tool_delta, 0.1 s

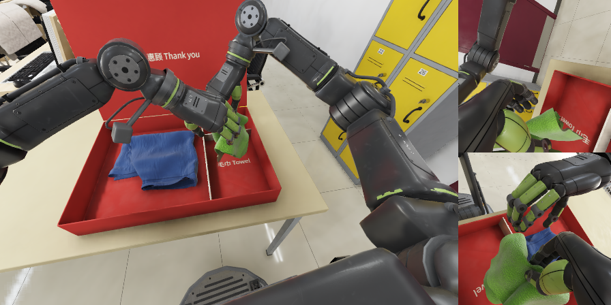R 0 308 403, 10 99 9, -77 14 -63, 2, tips 18 43 123, 19 61 127, 3 58 127, -12 49 122, -28 51 109. L -34 296 312, 13 91 39, -96 2 28, 59, tips 15 -10 124, 21 -84 125, 4 -84 125, -13 -85 121, -28 -86 109. Base. Head -16 49. Camera 522, 0 75 66, 100 0 0

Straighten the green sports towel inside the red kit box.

R501500500500500498498t503533482i500474489m502487493r500500500l500500500 L494497506502497504499t500500500i500500500m500500500r500500500l500500500 B500500500
